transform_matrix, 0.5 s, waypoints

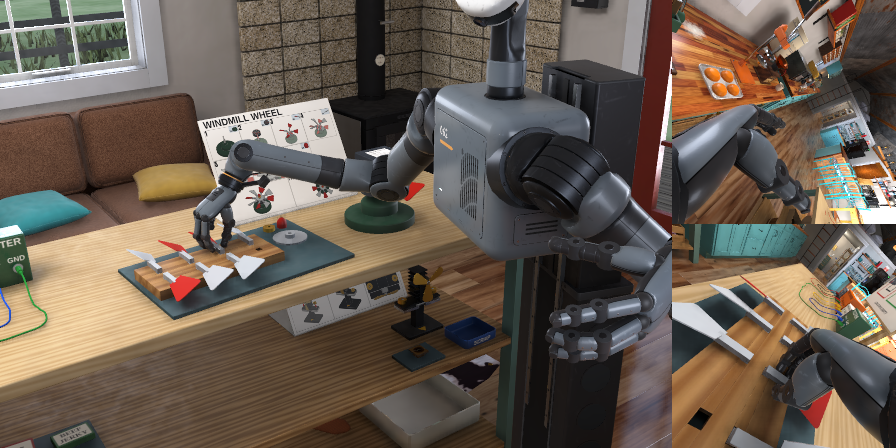R 519 -530 50, 0 1 -100, 92 39 0, 18, tips 17 29 123, 25 64 125, 6 63 125, -13 40 67. L 235 530 408, 89 -45 -1, -42 -84 34, 96, tips 17 13 122, 29 -106 124, 6 -107 125, -18 -107 121. Base. Camera 623 1164 772, -21 -90 -38, -97 24 -3
right matrix: -0.389 0.921 0.001 0.519 0.921 0.389 0.005 -0.530 0.004 0.003 -1.000 0.050; gripper: 0.018; thumb: 0.017 0.029 0.123; index: 0.025 0.064 0.125; middle: 0.006 0.063 0.125; ring: -0.013 0.040 0.067
left matrix: 0.159 -0.422 0.893 0.235 0.300 -0.841 -0.451 0.530 0.940 0.340 -0.007 0.408; gripper: 0.096; thumb: 0.017 0.013 0.122; index: 0.029 -0.106 0.124; middle: 0.006 -0.107 0.125; ring: -0.018 -0.107 0.121
base: 0.000 0.000 0.000

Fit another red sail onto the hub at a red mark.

right matrix: -0.388 0.922 0.005 0.519 0.922 0.388 0.004 -0.530 0.001 0.006 -1.000 0.050; gripper: 0.000; thumb: 0.016 0.035 0.124; index: 0.025 0.056 0.125; middle: 0.006 0.054 0.125
left matrix: 0.159 -0.421 0.893 0.235 0.300 -0.841 -0.451 0.530 0.940 0.340 -0.007 0.408
